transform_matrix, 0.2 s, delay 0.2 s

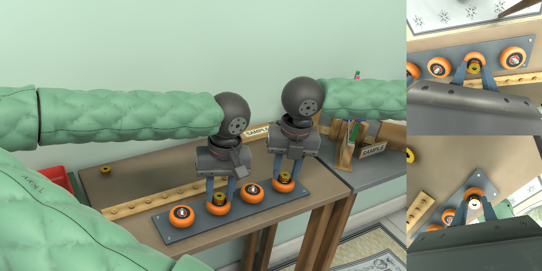R 630 73 54, 0 0 -100, -14 -99 0, 33. L 562 239 53, -1 -1 -100, -1 100 -1, 33. Camera -78 365 667, 81 -10 -57, -9 -99 6
right matrix: 0.990 -0.138 0.004 0.630 -0.138 -0.990 0.000 0.073 0.003 -0.001 -1.000 0.054; gripper: 0.033
left matrix: -1.000 -0.010 -0.005 0.562 -0.010 1.000 -0.006 0.239 0.006 -0.006 -1.000 0.053; gripper: 0.033

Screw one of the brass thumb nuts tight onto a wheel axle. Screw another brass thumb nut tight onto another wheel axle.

right matrix: 0.703 0.711 0.001 0.630 0.711 -0.703 0.001 0.072 0.002 0.001 -1.000 0.053
left matrix: -0.590 -0.808 0.000 0.562 -0.808 0.590 -0.004 0.239 0.003 -0.002 -1.000 0.053
